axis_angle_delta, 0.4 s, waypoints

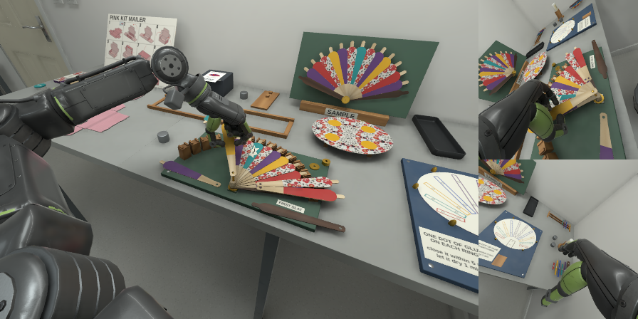R 440 -385 1163, 0 0 -100, 100 0 0, 96, tips 15 -12 123, 21 106 124, 4 106 125, -13 107 122, -28 104 102. L 430 315 935, 3 -4 -100, -63 77 -5, 11, tips 17 -27 107, 18 -62 108, 7 -43 69, -10 -41 62, -22 -39 56. Base. Head 35 40. Camera 90 49 1251, 63 44 -64, 58 -82 0

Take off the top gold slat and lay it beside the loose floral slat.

right position: 0.0 0.0 0.0
left position: -0.1 0.0 0.2; rotation: -0.41 0.73 0.54 0.1; gripper: 0.8; thumb: 0.0 -0.2 -0.1; index: 0.0 0.4 -0.2; middle: 0.0 0.0 0.0; ring: 0.0 0.0 0.0; little: 0.0 0.0 0.0
base: 0.0 0.0 0.0
